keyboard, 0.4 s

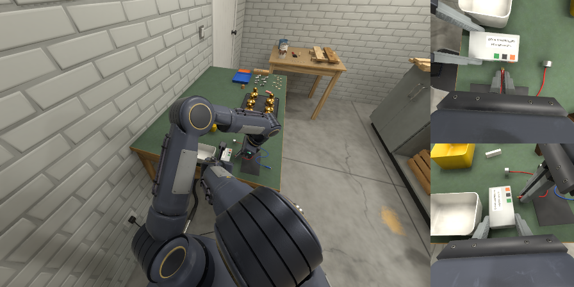R 34 564 430, 21 68 70, 96 -1 -28, 54. L 109 564 470, -39 91 11, 27 0 96, 6. Camera 1464, 0 72 70, 100 0 0

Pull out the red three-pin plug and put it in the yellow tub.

R> x10 L> d4 s1 x6
